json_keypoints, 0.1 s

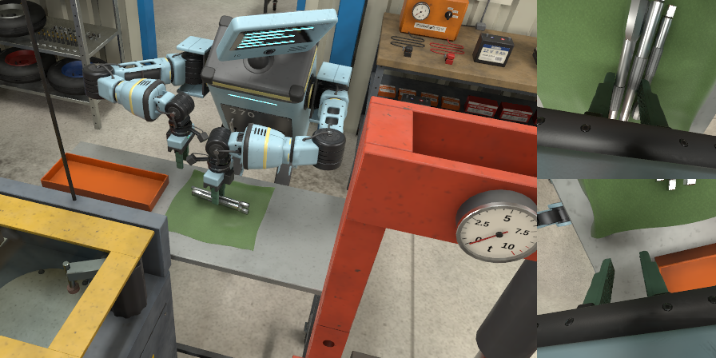R 384 -170 72, -1 0 -100, 100 0 -1, 34. L 483 -10 50, 0 0 -100, -99 11 0, 30. Base. Camera 1513 352 1072, -74 -15 -65, -26 96 8
{"right": {"points": [384.4, -170.0, 192.0, 356.9, -169.9, 72.2, 410.8, -169.8, 71.9]}, "left": {"points": [482.4, -9.1, 169.5, 458.0, -6.8, 49.4, 507.8, -12.4, 49.7]}, "base": [0.0, 0.0, 0.000]}

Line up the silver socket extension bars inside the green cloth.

{"right": {"points": [384.3, -170.0, 191.9, 356.7, -169.9, 72.0, 410.6, -169.8, 71.7]}, "left": {"points": [461.8, -9.2, 165.5, 452.0, -8.5, 45.5, 471.8, -10.6, 45.6]}}
